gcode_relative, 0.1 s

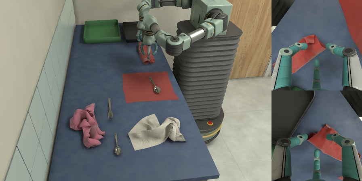R 464 -135 65, 0 1 -100, -16 99 1, 59, tips 0 -37 146, 32 19 147, -32 19 147. L 462 120 65, 0 0 -100, 18 98 0, 59, tips 0 37 147, 32 -19 147, -32 -19 146. Base. Camera 747 1569 874, -11 -79 -61, -99 13 0

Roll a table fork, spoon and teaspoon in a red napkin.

T1 G91 G1 X2.0 Y-0.3 Z-0.1 A0.0 B0.1 C-1.6 S58.1
T2 G91 G1 X1.9 Y0.1 Z0.0 A0.0 B0.2 C1.6 S58.4
